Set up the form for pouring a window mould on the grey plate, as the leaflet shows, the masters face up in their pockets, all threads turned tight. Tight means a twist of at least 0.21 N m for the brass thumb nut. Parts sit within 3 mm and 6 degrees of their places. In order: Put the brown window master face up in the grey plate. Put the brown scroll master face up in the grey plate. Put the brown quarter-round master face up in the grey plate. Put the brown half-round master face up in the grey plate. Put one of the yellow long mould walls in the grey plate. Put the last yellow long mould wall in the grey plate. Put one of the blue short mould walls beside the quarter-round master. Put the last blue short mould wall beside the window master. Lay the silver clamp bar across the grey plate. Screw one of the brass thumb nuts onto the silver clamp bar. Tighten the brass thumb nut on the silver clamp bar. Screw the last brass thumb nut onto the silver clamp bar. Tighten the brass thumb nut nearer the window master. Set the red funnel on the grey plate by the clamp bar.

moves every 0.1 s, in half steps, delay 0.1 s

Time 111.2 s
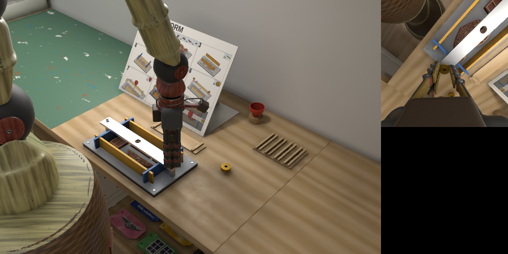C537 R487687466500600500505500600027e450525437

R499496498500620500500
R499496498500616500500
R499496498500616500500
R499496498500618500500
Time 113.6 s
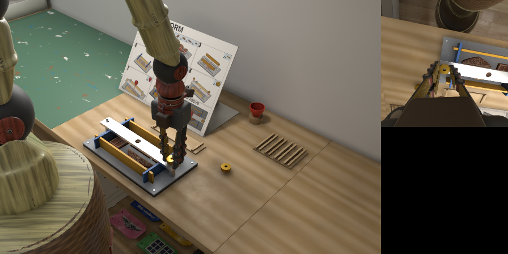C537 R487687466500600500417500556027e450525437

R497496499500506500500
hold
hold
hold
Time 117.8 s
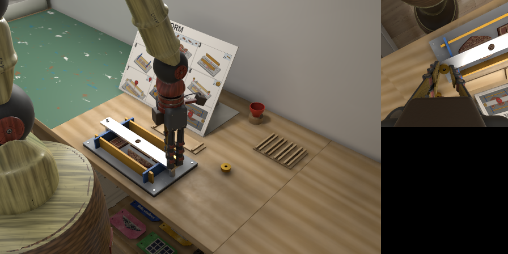C537 R487687467500600499458500591027e450525437

R499496498500616500500
R499496498500616500500
R499496498500618500500
R499496498500618500500
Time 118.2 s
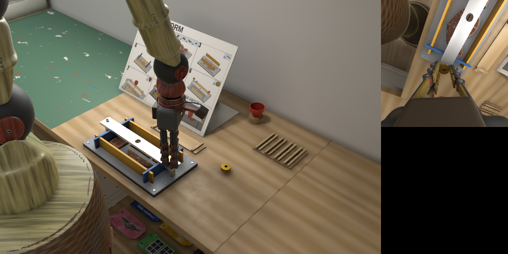C537 R487687467500600500536500593027e450525437

R499496498500618500500
R499496498500618500500
R499496498500616500500
R497496499498616501500
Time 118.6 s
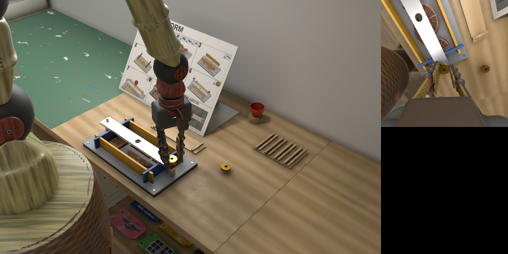C537 R487687466500600501595500530027e450525437

R497496499498618501500
R497496499500618500500
R497496499500618500500
R497496499500618500500
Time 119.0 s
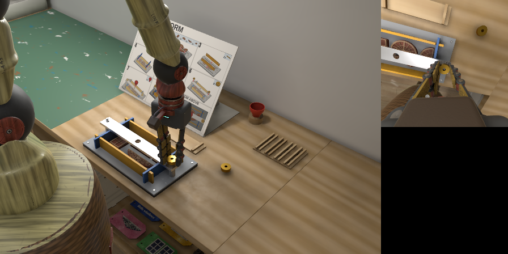C537 R487687466500600500584500446027e450525437

R497496499500618500500
R497496499499618498500
R497496499499618498500
R497496499500618500500
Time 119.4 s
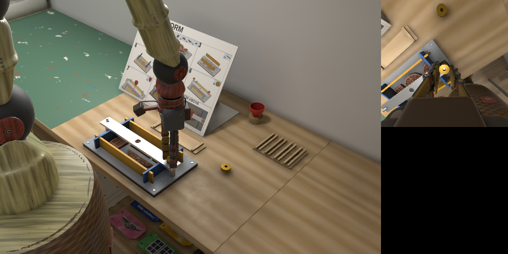C537 R487687466500600500510500401027e450525437

R497496499500618500500
R497496499500618500500
R497496499500618500500e500506500
R499496498500618500500
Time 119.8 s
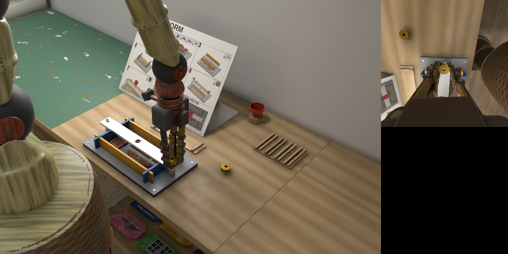C537 R487687466500600500429500429027e450525437

R499496498500618500500
R499496498500618500500
R499496498500618500500
R499496498498610501510
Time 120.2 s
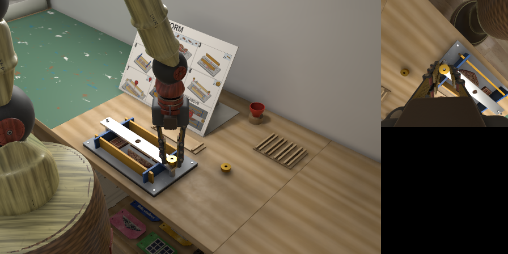C537 R487688466500600500401500510027e450525437

R499496498500570500500
R499496498500528500500
hold
hold
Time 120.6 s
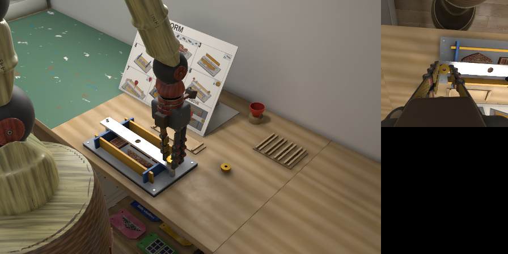C537 R487688467500600500420500560027e450525437

hold
hold
hold
hold
R497498497500450500500
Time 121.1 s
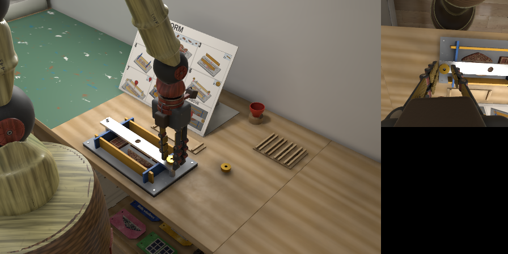C537 R487687467500600500420500561037e450525437

R497496497500402500500
R499496498500384500500
R499496498503382501500
R498498496501382502500
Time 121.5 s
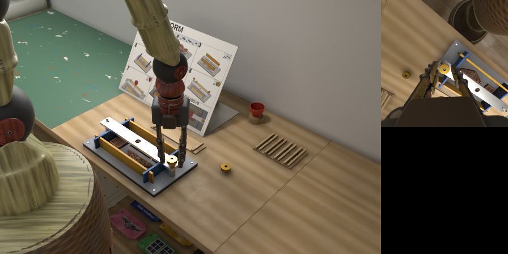C537 R487687467500600499400500495037e450525437

R498498496500384500500
R499496498502384499500
R499496498502382499500
R498496496500382500500
